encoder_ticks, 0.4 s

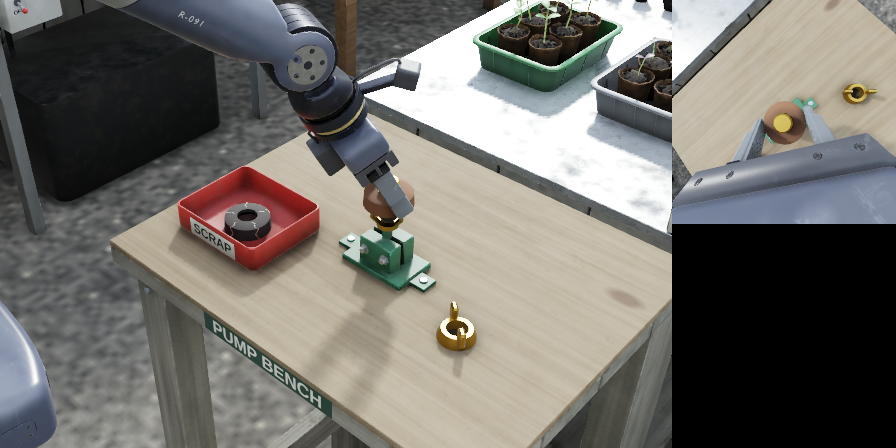R joints 18 31 95 0 26 1, 559 -164 107, 46 -15 -88, -32 -95 0, 56. Torso joints 457. Camera -41 -776 711, 52 61 -61, 76 -65 0
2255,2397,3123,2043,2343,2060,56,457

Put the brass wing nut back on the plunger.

2257,2396,3124,2049,2344,2050,75,457
